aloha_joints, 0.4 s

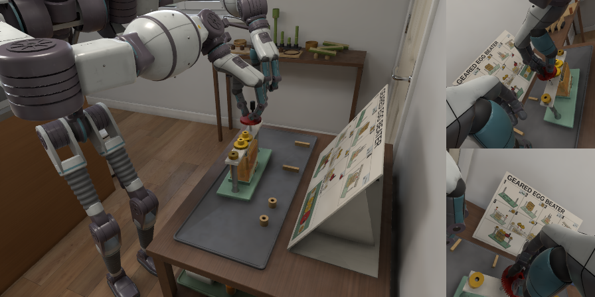R joints 106 8 -93 110 47 -92 95, 587 234 201, 3 0 -100, 99 13 3, 8, tips 22 45 152, 33 74 154, 8 73 154. L joints 88 95 -74 131 78 -48 16, 517 398 214, 0 0 -100, -91 41 0, 35, tips 21 -30 153, 34 -86 155, 9 -86 155. Torso joints 503. Base. Camera 1102 -403 605, -59 60 -54, 74 67 -6
[1.532, 1.666, -1.297, 2.280, 1.367, -0.838, 0.271, 0.30, 0.021, -0.030, 0.153, 0.034, -0.086, 0.155, 0.009, -0.086, 0.155, 1.850, 0.137, -1.623, 1.918, 0.817, -1.599, 1.655, 0.07, 0.022, 0.045, 0.152, 0.033, 0.074, 0.154, 0.008, 0.073, 0.154, 0.503, 0.000, 0.000, 0.000]

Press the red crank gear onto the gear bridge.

[1.533, 1.668, -1.296, 2.281, 1.370, -0.835, 0.269, 0.30, 0.021, -0.030, 0.153, 0.034, -0.086, 0.155, 0.009, -0.086, 0.155, 1.832, 0.115, -1.636, 1.913, 0.796, -1.600, 1.669, 0.00, 0.023, 0.051, 0.151, 0.033, 0.069, 0.153, 0.009, 0.070, 0.153, 0.503, 0.000, 0.000, 0.000]
